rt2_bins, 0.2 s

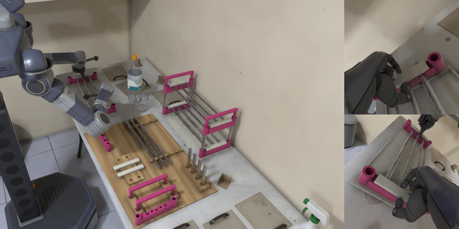R 395 84 789, 0 4 -100, 6 100 4, 15, tips 18 26 107, 18 67 108, 6 45 63, -10 42 56, -22 42 51. L 413 486 790, 0 5 -100, -6 -100 -5, 15, tips 18 -25 107, 18 -67 108, 6 -45 63, -10 -42 56, -22 -42 51. Base. Camera -15 -1332 1868, 43 67 -61, 86 -50 6

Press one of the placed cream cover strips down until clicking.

0 128 132 133 126 127 128 211 128 128 128 128 129 128 128 127 133 128 127 131 128 127 131 128 132 133 126 128 128 211 127 128 128 127 127 128 128 129 133 128 129 131 128 129 132 128 128 128
